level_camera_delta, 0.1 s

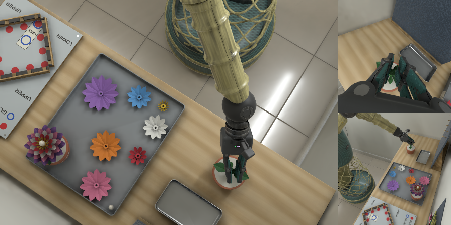R 188 1238 95, 2 72 -69, -100 0 -3, 16. Camera 1382, 0 98 21, 100 0 0

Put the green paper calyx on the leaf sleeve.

R500500500500500500514
